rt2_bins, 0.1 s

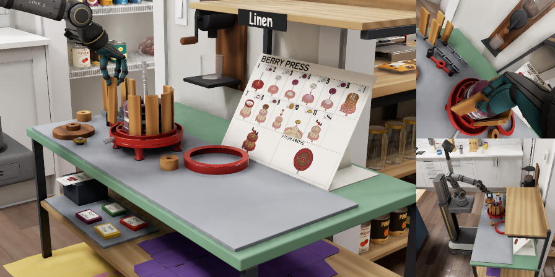R 417 -89 209, -3 1 -100, 100 0 -3, 7, tips 13 27 105, 18 45 106, 3 48 105. Base. Camera -362 -1557 558, 57 76 -30, 80 -60 0

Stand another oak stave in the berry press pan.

0 129 121 127 128 128 128 255 128 128 128 128 128 128 128 128 128 128 128 128
